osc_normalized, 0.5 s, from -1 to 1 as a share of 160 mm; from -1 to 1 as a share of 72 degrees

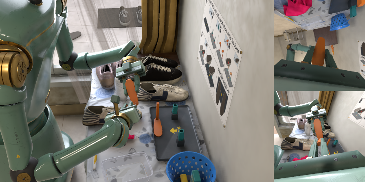R 486 -57 209, 11 95 -29, 90 2 43, 10. L 489 42 198, 13 -96 -26, 91 1 41, 35. Base. Camera 587 -969 1028, -6 77 -63, 100 8 0

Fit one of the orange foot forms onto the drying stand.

[0.000, 0.000, 0.000, -0.005, 0.001, 0.002, 0.49, 0.000, 0.000, 0.000, 0.000, 0.000, 0.000, 1.00, 0.000, 0.000, 0.000]
